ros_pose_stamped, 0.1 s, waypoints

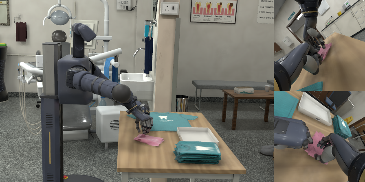R 449 -156 44, 0 1 -100, 94 -35 0, 29, tips 15 25 124, 21 69 126, 3 69 125, -13 69 122, -28 71 109. L 459 -105 18, 4 -61 -79, -6 79 -61, 0, tips 21 -44 80, 17 -47 124, 6 -44 74, -10 -40 66, -23 -39 60. Base. Camera 378 -2135 705, 1 98 -21, 100 -1 3
right_pose: {position: {x: 0.4494, y: -0.1561, z: 0.0437}, orientation: {x: -0.823, y: -0.569, z: -0.003, w: 0.001}}
right_gripper: {position: 0.0288}
right_thumb: {thumb_x: 0.0151, thumb_y: 0.0249, thumb_z: 0.1240}
right_index: {index_x: 0.0208, index_y: 0.0686, index_z: 0.1256}
right_middle: {middle_x: 0.0034, middle_y: 0.0687, middle_z: 0.1253}
right_ring: {ring_x: -0.0126, ring_y: 0.0692, ring_z: 0.1216}
right_little: {little_x: -0.0278, little_y: 0.0710, little_z: 0.1093}
left_pose: {position: {x: 0.4588, y: -0.1053, z: 0.0179}, orientation: {x: -0.033, y: 0.945, z: -0.324, w: 0.009}}
left_gripper: {position: 0.0000}
left_thumb: {thumb_x: 0.0211, thumb_y: -0.0444, thumb_z: 0.0804}
left_index: {index_x: 0.0173, index_y: -0.0473, index_z: 0.1243}
left_middle: {middle_x: 0.0063, middle_y: -0.0437, middle_z: 0.0743}
left_ring: {ring_x: -0.0097, ring_y: -0.0397, ring_z: 0.0663}
left_little: {little_x: -0.0226, little_y: -0.0390, little_z: 0.0596}
base: {forward: 0.0000, left: 0.0000, turn_left: 0.000}

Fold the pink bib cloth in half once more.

right_pose: {position: {x: 0.4495, y: -0.1562, z: 0.0395}, orientation: {x: -0.822, y: -0.570, z: -0.004, w: 0.001}}
right_gripper: {position: 0.0300}
right_thumb: {thumb_x: 0.0153, thumb_y: 0.0249, thumb_z: 0.1240}
right_index: {index_x: 0.0213, index_y: 0.0695, index_z: 0.1258}
right_middle: {middle_x: 0.0035, middle_y: 0.0679, middle_z: 0.1254}
right_ring: {ring_x: -0.0125, ring_y: 0.0699, ring_z: 0.1212}
right_little: {little_x: -0.0277, little_y: 0.0711, little_z: 0.1093}
left_pose: {position: {x: 0.4589, y: -0.1053, z: 0.0147}, orientation: {x: -0.033, y: 0.945, z: -0.324, w: 0.010}}
left_thumb: {thumb_x: 0.0213, thumb_y: -0.0441, thumb_z: 0.0807}
left_index: {index_x: 0.0171, index_y: -0.0475, index_z: 0.1243}
left_middle: {middle_x: 0.0066, middle_y: -0.0440, middle_z: 0.0742}
left_ring: {ring_x: -0.0097, ring_y: -0.0397, ring_z: 0.0662}
left_little: {little_x: -0.0221, little_y: -0.0389, little_z: 0.0603}
base: {forward: 0.0000, left: 0.0000, turn_left: -0.001}
